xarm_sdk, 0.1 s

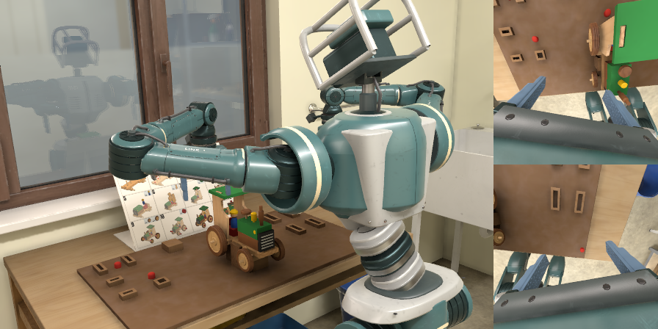R 369 -229 249, 0 0 -100, 35 -94 0, 102. L 366 231 249, 0 0 -100, -33 -94 0, 102. Base. Camera -710 850 640, 79 -55 -25, -58 -81 -4
right.set_servo_cartesian([368.8, -229.0, 248.8, -179.9, -0.1, 20.2])
right.set_gripper_position(791)
left.set_servo_cartesian([366.4, 230.5, 248.6, -179.9, 0.0, -19.5])
left.set_gripper_position(791)
base.move(0.0, 0.0, 0.0)

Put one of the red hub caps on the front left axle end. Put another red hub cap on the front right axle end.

right.set_servo_cartesian([368.9, -228.4, 248.9, -180.0, -0.1, 20.2])
left.set_servo_cartesian([366.7, 230.9, 248.2, -180.0, 0.0, -19.6])
base.move(0.0, 10.3, 0.0)
